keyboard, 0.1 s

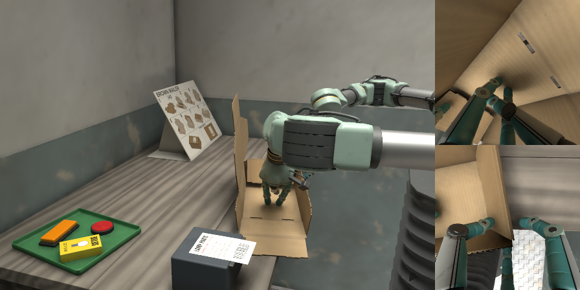R 251 414 1082, -31 95 8, 70 18 69, 49, tips 0 -33 147, 28 16 147, -28 16 147. L 160 443 919, 1 96 29, -32 28 -90, 30, tips 0 -33 130, 11 -12 154, -17 -8 156. Base. Camera 1286, 0 29 96, 100 0 0

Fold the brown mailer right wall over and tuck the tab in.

R> s1 z2 L> z3
